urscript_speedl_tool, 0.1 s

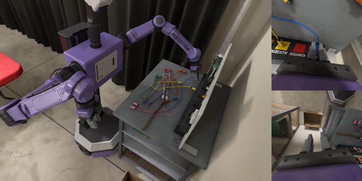R -121 602 385, 15 99 -3, 20 0 98, 27. L 550 824 973, 36 91 -22, 53 0 85, 12. Base. Camera 1674, 6 72 69, 100 -8 0

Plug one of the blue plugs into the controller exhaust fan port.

speedl(in_tool([0.000, 0.000, 0.000, 0.00, 0.00, 0.00]), a=5) # right
rq_move(182) # right
speedl(in_tool([-0.043, -0.005, 0.020, 0.03, -0.09, -0.02]), a=5) # left
rq_move(254) # left
set_base([0.000, 0.000, 0.00])
